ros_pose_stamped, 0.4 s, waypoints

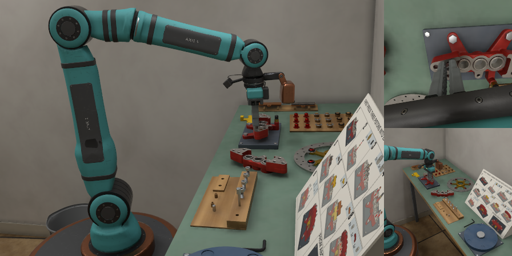R 566 91 79, 0 0 -100, -5 100 0, 6. Camera 550 -1178 505, -15 94 -32, 99 12 -9
pose: {position: {x: 0.5659, y: 0.0905, z: 0.0787}, orientation: {x: -0.023, y: 1.000, z: 0.000, w: 0.002}}
gripper: {position: 0.0064}

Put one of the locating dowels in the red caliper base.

pose: {position: {x: 0.5659, y: 0.0902, z: 0.0668}, orientation: {x: -0.023, y: 1.000, z: 0.000, w: 0.002}}
gripper: {position: 0.0000}
